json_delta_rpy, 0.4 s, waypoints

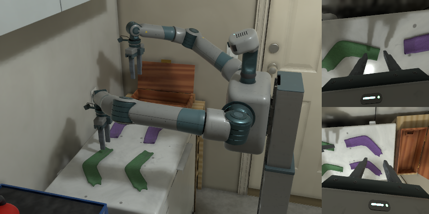R 677 -301 1136, 0 0 -100, -19 -98 0, 62. L 725 61 893, 0 3 -100, 8 -100 -3, 62. Base. Camera 5 1402 1854, 27 -85 -45, -96 -29 -2

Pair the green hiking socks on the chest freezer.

{"right": {"position": {"x": 0.2, "y": -0.4, "z": -0.4}, "rotation": {"roll": 0.1, "pitch": 0.1, "yaw": 0.0}}, "left": {"position": {"x": 0.1, "y": -1.6, "z": -32.8}, "rotation": {"roll": 0.1, "pitch": 0.0, "yaw": -0.5}}, "base": {"forward": 0.1, "left": 0.0, "turn_left": 0.0}}
